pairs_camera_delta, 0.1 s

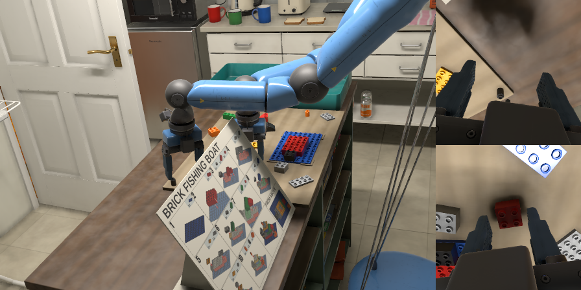R 102 39 1506, 11 88 46, -98 3 18, 46. L -92 69 1369, 1 88 47, -91 20 -35, 78. Base. Camera 1657, -11 -88 -46

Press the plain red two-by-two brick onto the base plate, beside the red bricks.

R: position x=+0 y=+0 z=+0 | L: position x=+0 y=+0 z=+0 | base forward=+0 left=+0 turn_left=+0.0
